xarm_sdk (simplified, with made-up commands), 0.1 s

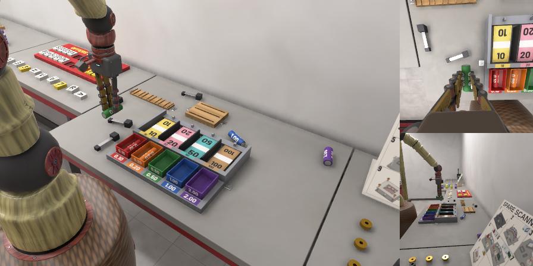R 283 343 112, -1 2 -100, 43 -90 -2, 23. Base. Camera 92 -507 630, 43 68 -60, 86 -51 4
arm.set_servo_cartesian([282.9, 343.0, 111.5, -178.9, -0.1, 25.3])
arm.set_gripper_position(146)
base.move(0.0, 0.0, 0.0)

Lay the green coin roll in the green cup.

arm.set_servo_cartesian([301.6, 281.8, 110.9, -179.7, 0.0, 25.3])
arm.set_gripper_position(111)
base.move(-0.2, -0.1, 0.0)
